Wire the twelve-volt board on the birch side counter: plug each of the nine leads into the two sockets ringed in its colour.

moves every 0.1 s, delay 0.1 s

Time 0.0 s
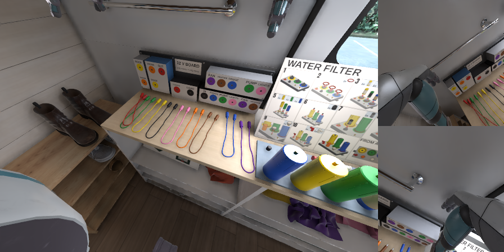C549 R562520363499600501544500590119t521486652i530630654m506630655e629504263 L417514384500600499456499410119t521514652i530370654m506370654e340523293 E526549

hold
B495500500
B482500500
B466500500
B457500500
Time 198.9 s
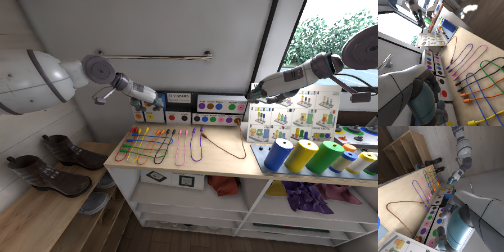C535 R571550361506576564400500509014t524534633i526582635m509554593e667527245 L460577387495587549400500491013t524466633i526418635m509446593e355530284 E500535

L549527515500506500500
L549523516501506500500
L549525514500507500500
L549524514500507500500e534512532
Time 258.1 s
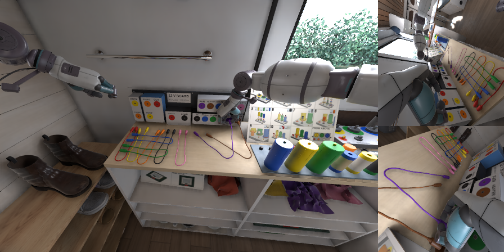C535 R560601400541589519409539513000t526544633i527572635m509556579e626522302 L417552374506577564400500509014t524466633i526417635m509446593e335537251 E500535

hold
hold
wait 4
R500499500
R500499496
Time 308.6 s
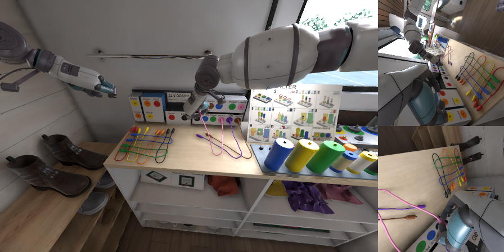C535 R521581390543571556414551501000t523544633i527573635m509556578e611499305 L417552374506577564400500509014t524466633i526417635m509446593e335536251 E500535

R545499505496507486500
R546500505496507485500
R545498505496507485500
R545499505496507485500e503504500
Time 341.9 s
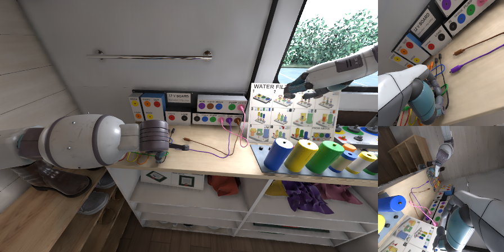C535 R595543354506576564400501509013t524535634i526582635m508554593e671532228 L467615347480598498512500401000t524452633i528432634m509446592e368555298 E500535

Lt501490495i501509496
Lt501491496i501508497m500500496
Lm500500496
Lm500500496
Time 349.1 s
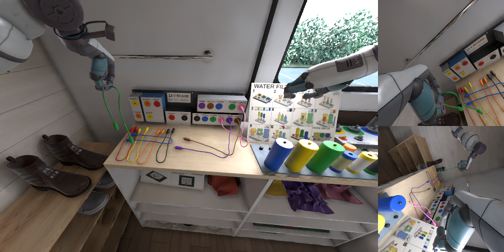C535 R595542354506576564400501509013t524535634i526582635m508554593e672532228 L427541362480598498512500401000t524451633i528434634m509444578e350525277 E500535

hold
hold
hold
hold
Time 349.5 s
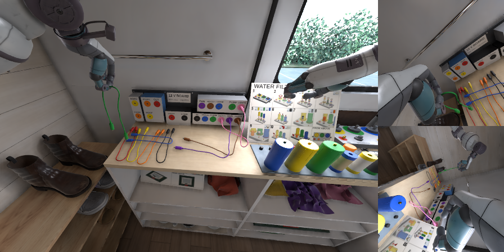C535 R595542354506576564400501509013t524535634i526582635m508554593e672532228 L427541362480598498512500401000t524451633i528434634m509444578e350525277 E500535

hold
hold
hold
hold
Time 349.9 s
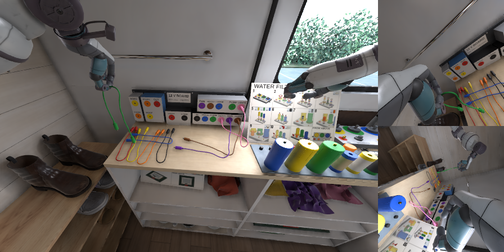C535 R595542354506576564400501509013t524535634i526582635m508554593e672532228 L427541362480598498512500401000t524451633i528434634m509444578e350525277 E500535

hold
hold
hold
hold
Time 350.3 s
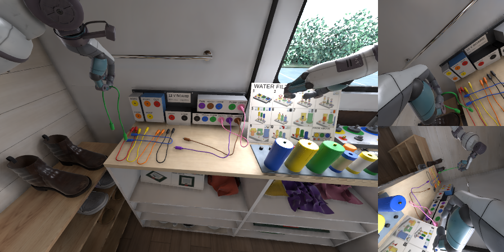C535 R595542354506576564400501509013t524535634i526582635m508554593e672532228 L427541362480598498512500401000t524451633i528434634m509444578e350525277 E500535

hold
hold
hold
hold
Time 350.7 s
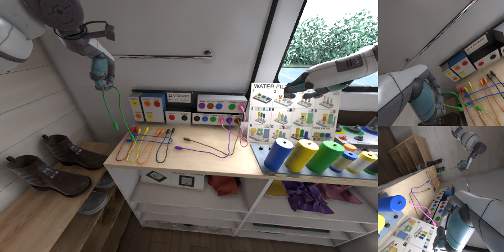C535 R595542354506576564400501509013t524535634i526582635m508554593e672532228 L427541362480598498512500401000t524451633i528434634m509444578e350525277 E500535

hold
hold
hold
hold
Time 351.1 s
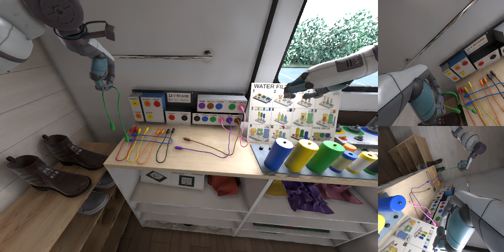C535 R595542354506576564400501509013t524535634i526582635m508554593e672532228 L427541362480598498512500401000t524451633i528434634m509444578e350525277 E500535

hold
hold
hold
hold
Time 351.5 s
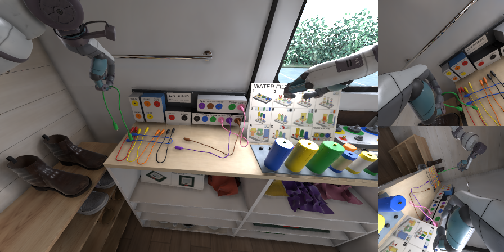C535 R595542354506576564400501509013t524535634i526582635m508554593e672532228 L427541362480598498512500401000t524451633i528434634m509444578e350525277 E500535

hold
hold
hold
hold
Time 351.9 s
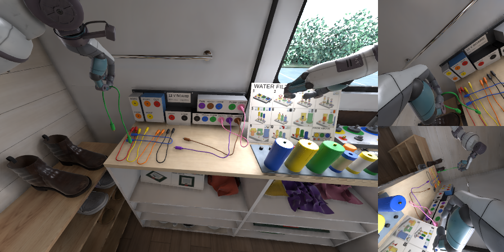C535 R595542354506576564400501509013t524535634i526582635m508554593e672532228 L427541362480598498512500401000t524451633i528434634m509444578e350525277 E500535

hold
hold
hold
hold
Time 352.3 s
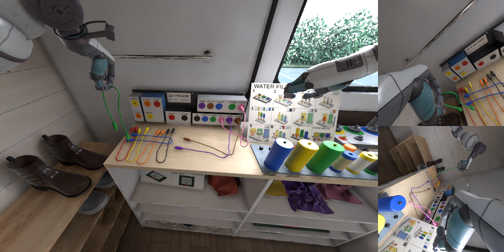C535 R595542354506576564400501509013t524535634i526582635m508554593e672532228 L427541362480598498512500401000t524451633i528434634m509444578e350525277 E500535

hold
L503500500501501500500
L505500501503502500500
L510500503504502500500
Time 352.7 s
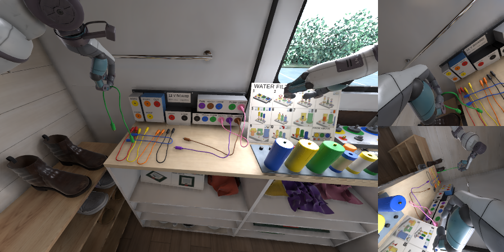C535 R595542354506576564400501509013t524535634i526582635m508554593e672532228 L428541362480598500511502401000t524451633i528434634m509444578e350525277 E500535

L514500504504502500500
L521499507504502501500e510494512
L526499509504502501500
L533499511504502500500
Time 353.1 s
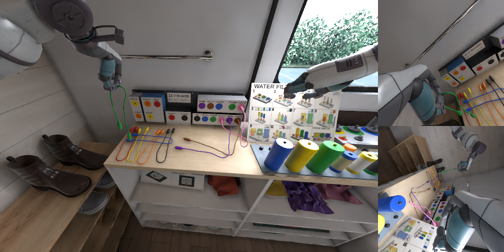C535 R595543354506576564400501509013t524535634i526582635m508554593e672532228 L434541365479598505508507401000t524451633i528434634m509444578e352525279 E500535

L537501512503502500500
L543500515504502500500e527493529
L547499517504502500500
L550499517504502500500
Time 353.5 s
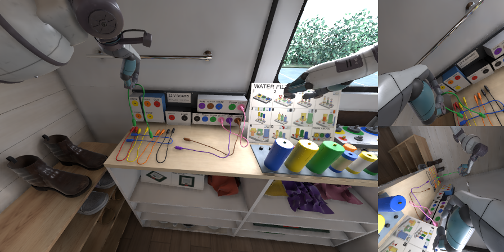C535 R595543354506576564400501509013t524535634i526582635m508554593e672532228 L452541371479597511506513401000t524451633i528434634m509444578e364522293 E500535

L552499518504502500500
L552499518504502500500e538495531
L552499518504502500500e539491528
L551499518505502500500t501495498i501503499e539493526
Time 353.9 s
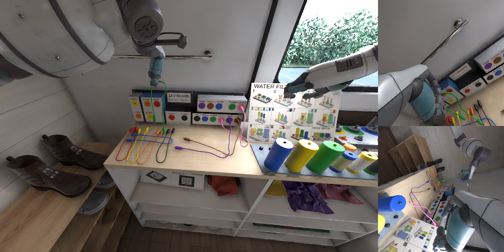C535 R595543354506576564400501509013t524535634i526582635m508554593e672532228 L471540378479597516503517401000t524451633i528434634m509444578e376521303 E500535

L552500518505503500500t501494497i501504498e540497525
L551500518504502500500t501493496i501505497e540497523
L550500518504502500500t501492496i501506497e542495521
L547499516504502500500t501491495i501507496e540495518
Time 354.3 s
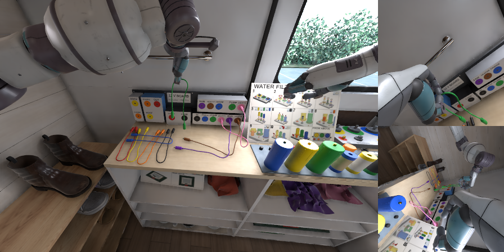C535 R595543354506576564400501509013t524535634i526582635m508554593e672532228 L492540386479596521501522402000t524450633i528434634m509444578e393518313 E500535

L542500514505502500500e535499515
L536498513505502499500e528499511
L531500511505503499500
L525500509504503500500
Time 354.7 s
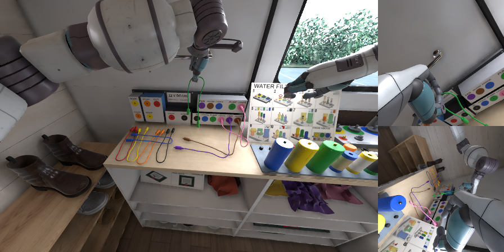C535 R595542353506576564400501509013t524535634i526582635m508554593e671532228 L508540391480594527498527404000t524450633i528434634m509444578e408517319 E500535

L521501507504502500500
L515500505504502499500t501494497i501505498
L510500503504502499500t500496498i500503499
L504500501504502500500
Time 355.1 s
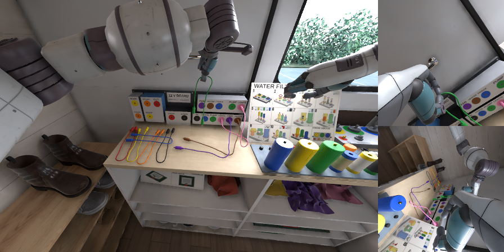C535 R595542353506576564400501509013t524535634i526582635m508554593e671532228 L516540394481593533495532406000t524450633i528434634m509444578e414517322 E500535

L502500499505502500500
L500500499504502499500
L500501499504502499500
L499506500e496501499
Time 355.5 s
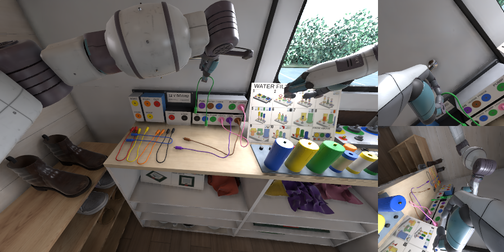C535 R595542353506576564400501509013t524535634i526582635m508554593e671532228 L517540395483591538493538408000t524450633i528434634m509444578e414518322 E500535

L500512501e498504500
L500518501e498508501
L500522501e497511501
L499526498498500501500e497511501
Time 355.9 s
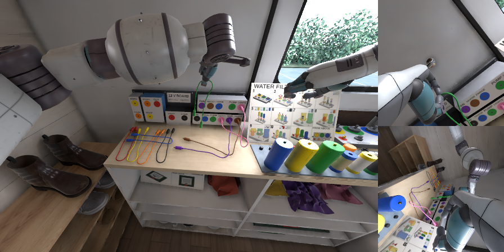C535 R595542353506576564400501509013t524535634i526582635m508554593e672532228 L517545395483590540492539408000t524450633i528434634m509444578e412520322 E500535

L499524496497500501500e499509501
L499526492495500501500
L499525489494500500500
L497526484493500500500
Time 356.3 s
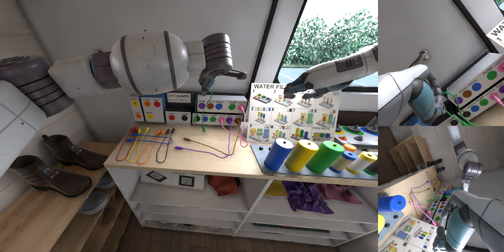C535 R595543354506576564400501509013t524535634i526582635m508554593e672532228 L517557392482592535492534406000t524450633i528434634m509444578e411526322 E500535

L496525478492500500500e494509499
L494524470490500501500e492506498
L493523464488500501500e492507498
L493522461487500501500t501494497i501504498e492508498
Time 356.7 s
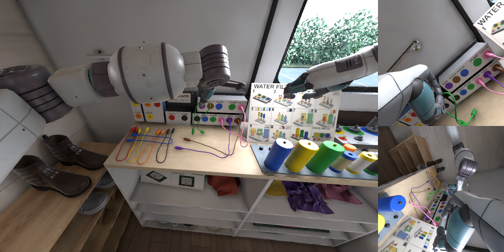C535 R595543354506576564400501509013t524535634i526582635m508554593e672532228 L515567380482596523491521403000t524450633i528434634m509444578e408530322 E500535

L494523460487500501500i501505498
L494524461488500502500t501492496i501506497
L494526462489500502500i501507497
L494529465491500501500t501490495i501508496e493513498
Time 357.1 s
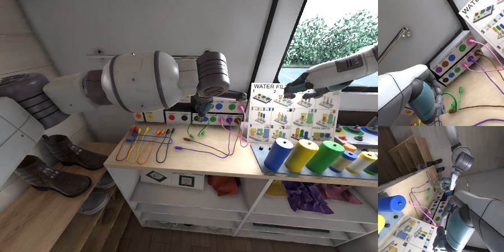C535 R595543354506576564400501509013t524535634i526582635m508554593e672532228 L512576365480598509491507401000t524450633i528434634m509444578e406533321 E500535

L494533467494500500500
L494536469
L494538471t501492496i501507497
L495538472t501495497i501504498e494520497
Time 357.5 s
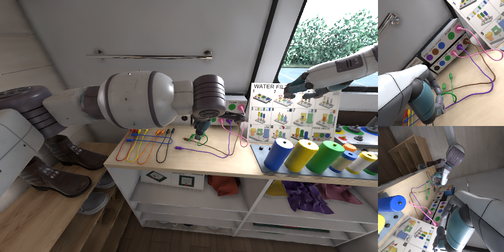C535 R595543354506576564400501509013t524535634i526582635m508554593e672532228 L510589351480598503491501400000t524450634i528434634m509444578e403540320 E500535

L495537473i501503499e495518497
L496534475499500501500e498517498
L496532478e499519498
L497528483e499516498
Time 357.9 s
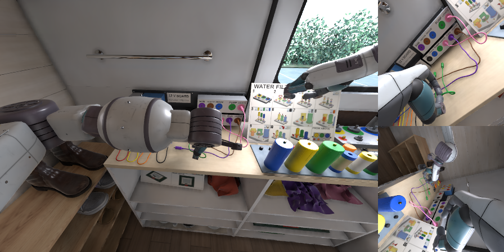C535 R595543354506576564400501509013t524535634i526582635m508554593e672532228 L507605340479598502491501400000t524450634i528434635m509444578e400550319 E500535

L497525485e499514498
L498518489
L499512492
L500506497
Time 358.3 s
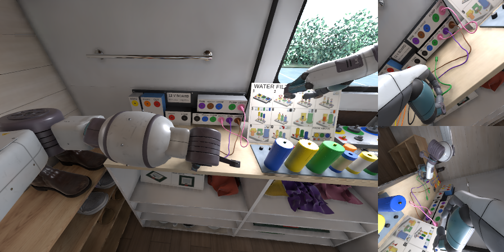C535 R595543354506576564400501509013t524535634i526582635m508554593e672532228 L506613335479598502491500400000t524450634i528434635m509444578e400555318 E500535

hold
L500500500
hold
hold
hold
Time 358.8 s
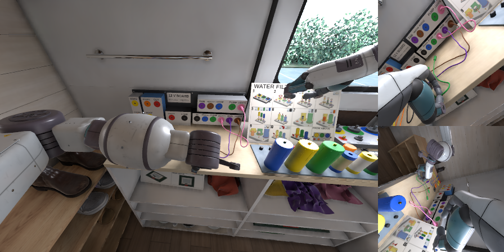C535 R595543354506576564400501509013t524535634i526582635m508554593e672532228 L506614334479598502491500400000t524450634i528434635m509444578e400556318 E500535

L500497500t500497498i500502499m500500501
L500494500t500504499i499495500m500501506
L500494500t500512500i498487501m500503510
Lt500514500i498485501m500501509
Lt500512500i498488500m499499508
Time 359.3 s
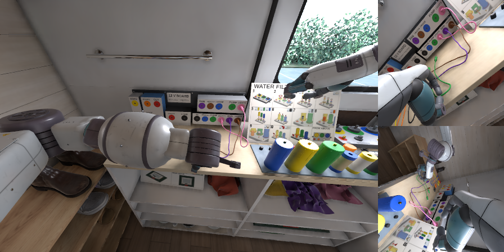C535 R595543354506576564400501509013t524535634i526582635m508554593e672532228 L506612334479598502491500400001t524457633i527425635m509446586e400555318 E500535

L500499501t500506500i499495500m499499506
L500494500
L500487500
L500481500e500489501
